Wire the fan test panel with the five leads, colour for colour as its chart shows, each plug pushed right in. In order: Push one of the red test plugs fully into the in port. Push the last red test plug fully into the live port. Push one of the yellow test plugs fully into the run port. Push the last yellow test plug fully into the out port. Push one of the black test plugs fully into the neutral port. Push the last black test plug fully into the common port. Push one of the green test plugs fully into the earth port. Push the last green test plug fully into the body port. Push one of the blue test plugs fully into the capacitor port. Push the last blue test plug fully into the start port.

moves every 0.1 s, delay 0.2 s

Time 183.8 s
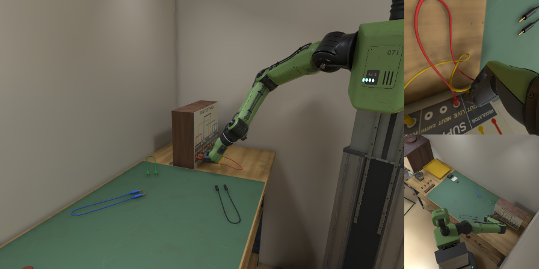C517 R509609518437534570476577441000t517536624i516557626m506543570r490541562e580523535

Rt501511497i502487496m500501499
R499502503t502506498i502491497m500501500r500500501
R500502503502501500500t501498499i500500498m500500502r500499503
R502502502503501499500t501493500i499507499m500500505r500499504
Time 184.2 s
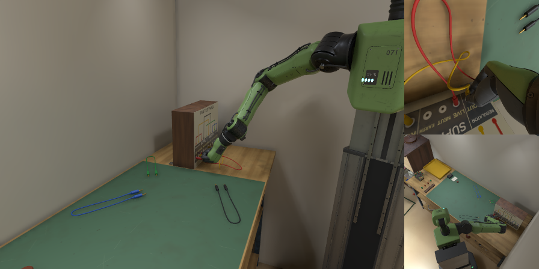C517 R508610518437534570476577441000t514538624i516556626m506543570r490541562e580523535

R504502501t501493500i499508499m500500502
R504502500501500499500t501493501i499508500m500500503r500500502
R502501500t500497500i499507500m500500503
hold
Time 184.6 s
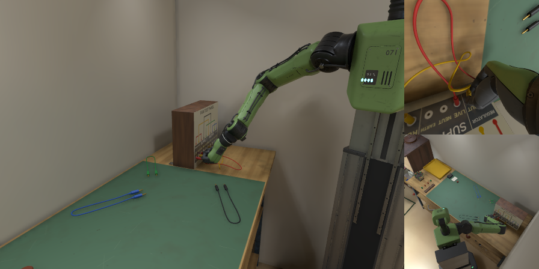C517 R509610518437532571476578443005t515532624i516560625m506544573r490540565e581525535

Rt500501500i499504500m500500502
R501501500i499504501
R503502499501500499500
R504502498502500499500m499501501
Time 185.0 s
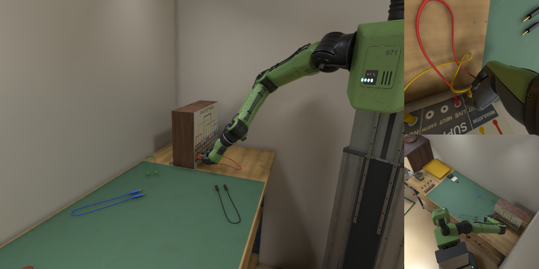C517 R509610518437532571476579443009t515529624i515565625m507543575r490540566e581525535

R505502498503500499500i500501500
R505501498503500499500m499500500
R504500498i500499500m500500499
hold
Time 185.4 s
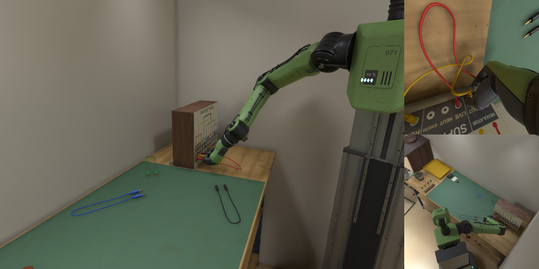C517 R511611518438531572477580445010t515530624i515566625m506544576r490540566e583527535

hold
Ri500500501m500500499
Rt500504500i500496500
R500500500t500505500i500494500
Ri501493500
Rt500504500i501494500
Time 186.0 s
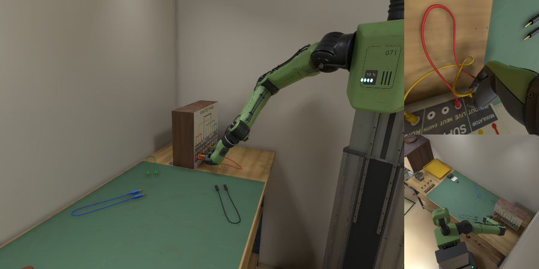C517 R511611518438531572478581446008t515531624i515564626m506544574r490540566e583528535

Rt500504500i501494500
Rt500504500i501493500
Rt500501500i500496500
Rt501505498i501494497m500500499r500500499
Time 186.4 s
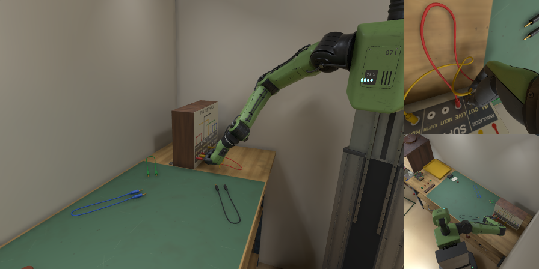C517 R511611518438531572478581446000t515536625i516556626m506544574r490540566e583528535

Rt500507497i501492496m500500497r500500497
hold
Rt501510497i502490497m500500497r500500497
R499499500t501511497i502489497m500500497r500500497
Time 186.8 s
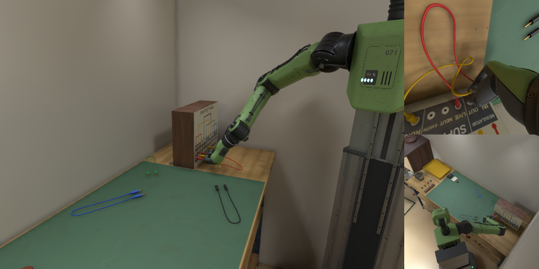C517 R511611518438531572478581446000t515537624i516554625m506544573r490540565e583528535

R497499501499500501500t501512497i502488496m500500497
R496499502498501501500t501513496i502487495m500500497r500500497
R494499502497500501500t501514496i502486495m500500497r500501498
R492500503498500501500t501514495i502485494
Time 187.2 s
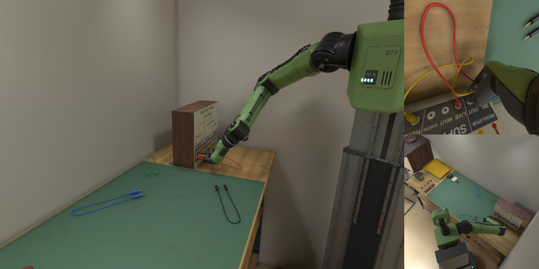C517 R511611518438531572477581445000t515538624i517553626m506544569r490540561e583527535

R491500504498500501500t501515494i502484493r500501499
R490499505498500501500t501517494i502483493r500501499
R489500506t500518493i501482492
R490501506499500501500
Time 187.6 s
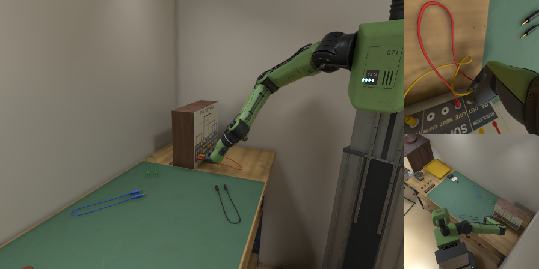C517 R511610518438533571476578442000t517538624i519553626m506544566r490541559e582526535

Rt498517493i495482491m500501499r500500499
Rt499517493i502480491m500501498
Rt499517493i503481491r500501499
R491497499t498517492i502480490r500501499
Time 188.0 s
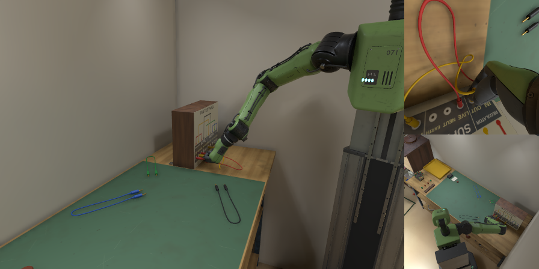C517 R510611519438535571475577441000t518543623i517550625m506544566r490542558e581524535

R491498499t498514493i502483491
R493499499501499500500t497504498i500494497m500499504r500498503
R496499498t496492501i499507500m500498508r500499505
R498499497502499500500t496489502i498512501r500497507
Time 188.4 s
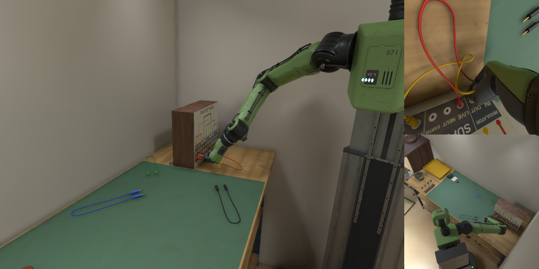C517 R510611519438534571475577441000t519543623i518550625m506545564r490543557e581524535

R499498496i497513501m500500508r500499506
R500498495501500500500i497513502m500501506
Ri498506500m500501503r500500502
R502500499i499502500m500501500
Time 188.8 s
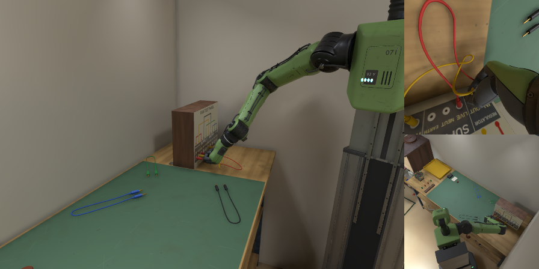C517 R510611518437533571477578442003t516534624i516560625m506543573r490540564e581525535

Rm500500498
R501500500
Ri499500500
R500500500501500500500
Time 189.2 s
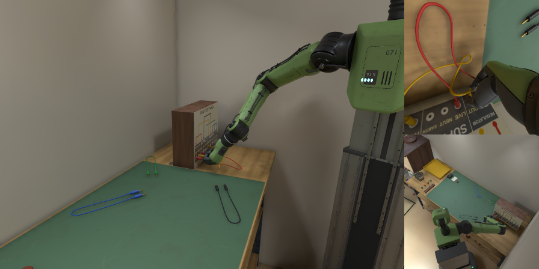C517 R510610518438533571476579443007t515532625i515564625m506544575r490540566e582525535

R500500499
hold
Ri499500500
Rt500506500i501496500
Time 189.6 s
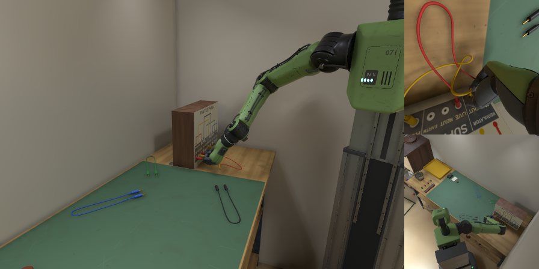C517 R510610518438533571476579443007t515532625i515563625m506544574r490540566e582526535

R501500499502500500500
Rt500506500i501495500
Rt500506500i500495500
R501499499500499500500t500500499
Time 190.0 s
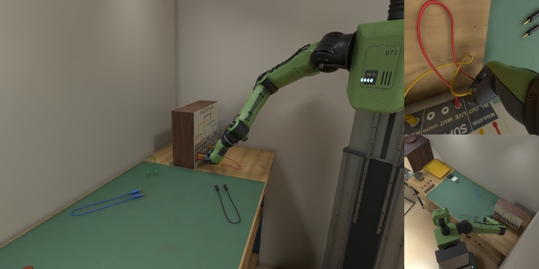C517 R511611518438532572477580445001t515536625i516560625m506543574r490540566e583526535

Ri500495500
R500500500t500506498i501497499
Rt500511497i501493497m500500497r500501498
Rt500509499i501495498r500500497
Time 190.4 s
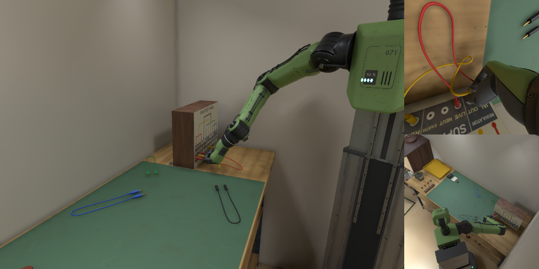C517 R511610517438532571477580445000t515537624i516556626m506543574r490540566e583526535

Rm500500497
Rt501507498m500500497r500500497
Rt501508498m500500497r500500497
Rt501509497i501492497m500500497
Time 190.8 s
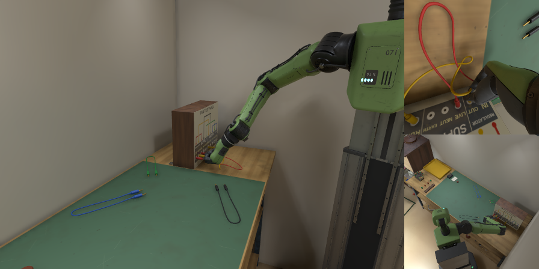C517 R511610518438532571477580445000t515540625i516556626m506544571r490540563e583526535

R498500500499500500500t500510497i501491497m500500497r500500497
R496499501498500501500t501512496i502489496m500500497
R494499502498500501500t501511496i502490496m500500497r500501497
R493500503498500501500t501513496i502488496m500500497
Rt500515495i502487495
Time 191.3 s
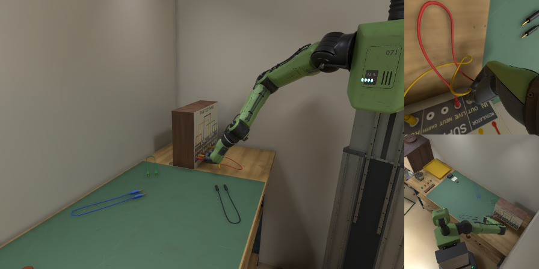C517 R510610518438533571476579443000t516540625i517556626m506544566r490541558e582525535

Rt500517494i502485494m500501498r500501499
Rt500519492i503483493
Rt500520492i503482493r500501499
Rr500501499
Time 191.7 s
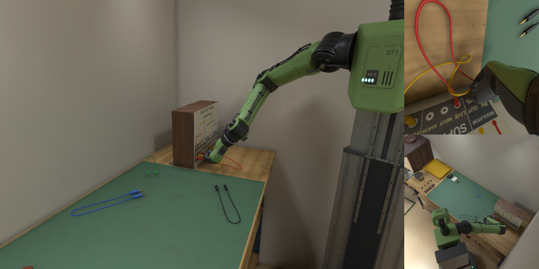C517 R510610518438533571476578442000t517540625i517556625m506545564r490542557e581525535

R497501502t499512495i499487495m500499502r500500502
R499502501501500500500t497499498i496498498m500499507r500499505
R501502500502500499500t497490500i496507500r500496507
R503501499502500499500t498490500i498509500m500500506r500498507
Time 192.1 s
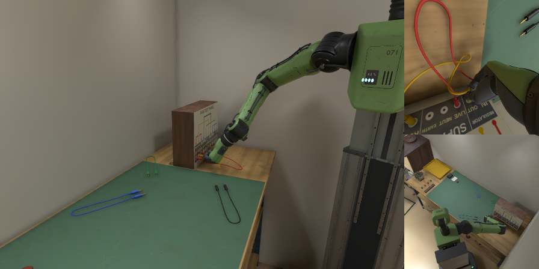C517 R510610518437533571476578442000t518540625i519556626m506544564r490542557e581524535

Rt498490500i497510500m500500502r500499505
Rt499496500i498505500m500500502r500501503
Rt500499500m500500502
Rt500501500i499502500m500500502
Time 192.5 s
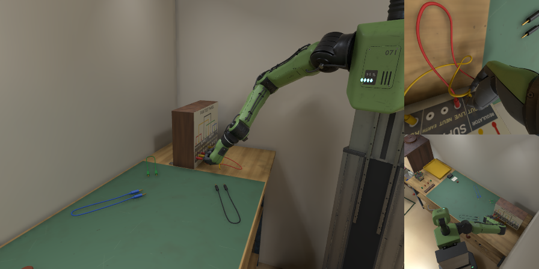C517 R511610517438532571477579444010t515529624i515564625m506544571r490540565e582526535

Rm500500502
Ri499501500
R502498498501500500500
R505495494502500499500
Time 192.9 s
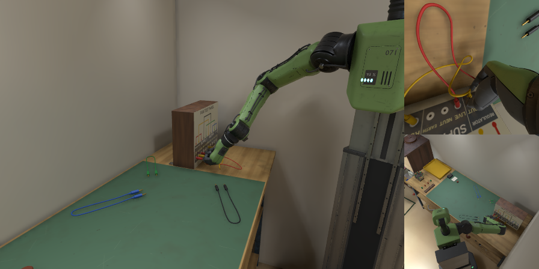C517 R511610518438532571477579444010t515529624i515565625m506544574r490540566e582526535

R509491491503500499500
R513487489505499499500i499499500
R514484490506499499500i500499500
R513484492506499499500i500498500
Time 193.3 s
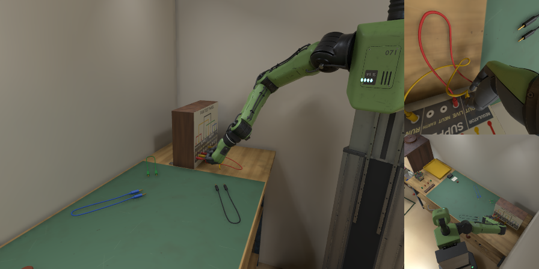C517 R514607514438530572478582447010t515530624i515565625m506544574r490540566e582525535

R515486499505503500500i500499500
R521487507505509501500
R524491516503516503500
R522497522500520505500
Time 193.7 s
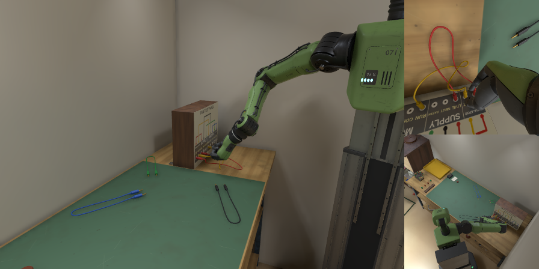C517 R519601513440526575478585453009t515530624i515564625m506544574r490540566e580521536

R520502526498522507500
R519504527497523508500
R519504526498523509500
R520503525498522510500
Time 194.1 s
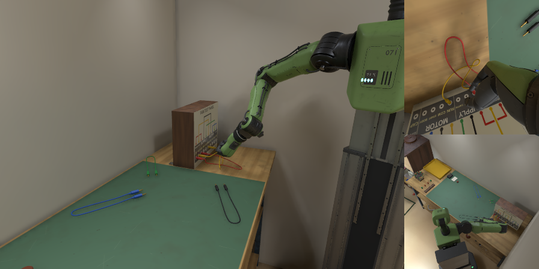C517 R530601524464522591456582463009t515530624i515564625m506544574r490540566e581520537

R520501524499521511500
R520500524499521511500
R520500523500520512500
R520500522500520513500
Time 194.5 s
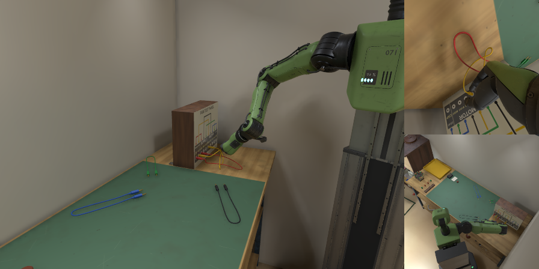C517 R538601533487520597437574476009t515530624i515564625m506544574r490540566e584521537

R520499522501520513500
R521498521501519514500
R520497521502518515500
R520496520502517516500
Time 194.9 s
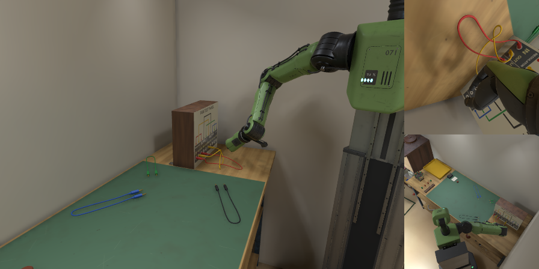C517 R548601543511519598421561497009t515530624i515564625m506544574r490540566e587521538

R520496520503517516500
R520495519504516516500
R520494519505516517500
R520493518505515518500
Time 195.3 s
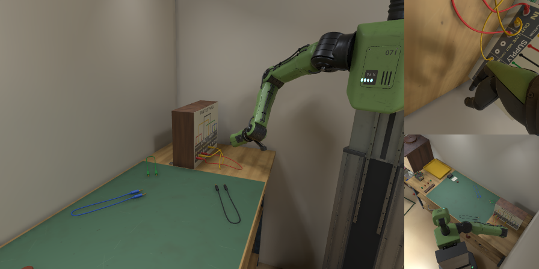C517 R557600551530520593411541520009t515530624i515564625m506544574r490540566e589521539

R519493518505514518500
R519492518506513518500
R518491517507512518500
R517491516507511518500
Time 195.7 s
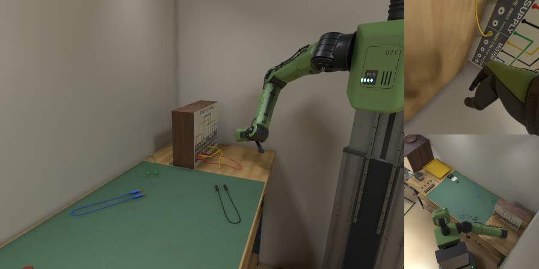C517 R566598558543523587410516540009t515530624i515564625m506544574r490540566e593521540

R515491514507509516500
R512493511506507512500
R508495507504504508500
hold
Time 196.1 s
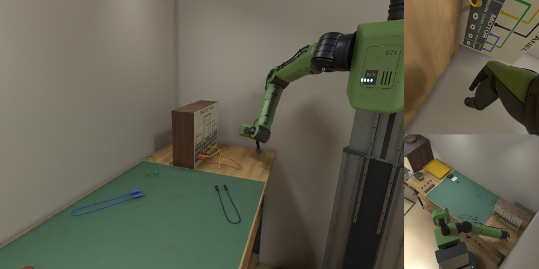C517 R573594564549526583416490553009t515530624i515564625m506544574r490540566e596521540

hold
R499499499500500500500
hold
B499500503
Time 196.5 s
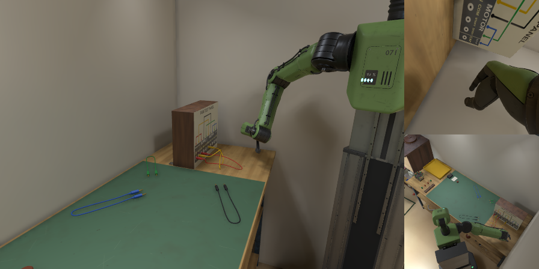C517 R574594565550526582418485555009t515530624i515564625m506544574r490540566e596521541

B497500513
B494500527
B490500542
R499500499 B487499555
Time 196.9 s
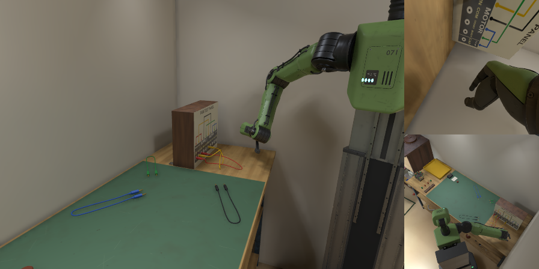C517 R572594564548526583417485553009t515530624i515564625m506544574r490540566e596521540

B485499565
B483499572
B482499576
R500499500 B481499579
